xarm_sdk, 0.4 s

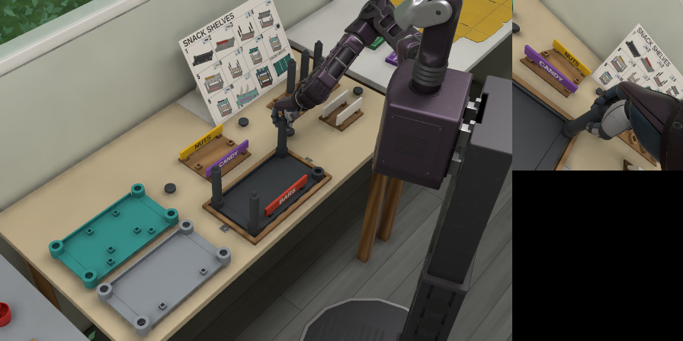R 437 -249 133, 1 1 -100, 94 -34 1, 20, tips 12 22 104, 19 55 105, 4 55 105, -8 36 47, -18 35 43. Base. Camera -23 1121 1405, 26 -65 -71, -93 -38 1
arm.set_servo_cartesian([437.4, -248.9, 132.7, 179.5, -0.7, 70.0])
arm.set_gripper_position(208)
arm.move_thumb(11.6, 22.4, 104.1)
arm.move_index(19.4, 54.8, 105.4)
arm.move_middle(3.8, 54.7, 105.0)
arm.move_ring(-8.1, 35.7, 47.2)
arm.move_little(-18.4, 34.7, 42.9)
base.move(0.0, 0.0, 0.0)

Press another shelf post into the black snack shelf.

arm.set_servo_cartesian([435.6, -249.5, 131.1, 180.1, -0.2, 70.0])
arm.set_gripper_position(53)
arm.move_thumb(16.3, 51.0, 92.4)
arm.move_index(17.4, 38.7, 99.5)
arm.move_middle(4.7, 39.7, 99.0)
arm.move_ring(-8.2, 35.5, 47.0)
arm.move_little(-18.2, 34.7, 42.8)
base.move(-0.2, 0.3, 0.0)
